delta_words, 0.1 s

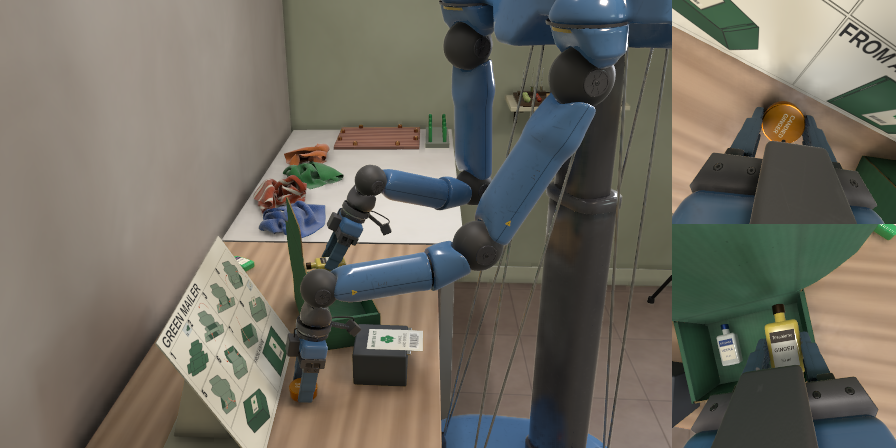R -45 747 1514, -47 88 -7, -15 0 99, 45. L -102 853 1155, -20 98 -5, -20 0 98, 56. Base. Camera 871, -2 39 92, 100 4 0

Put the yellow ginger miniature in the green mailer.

R right 6 down 8 near 54 ccw 2 close 5 L right 0 tipaway 0 close 6 B500500500
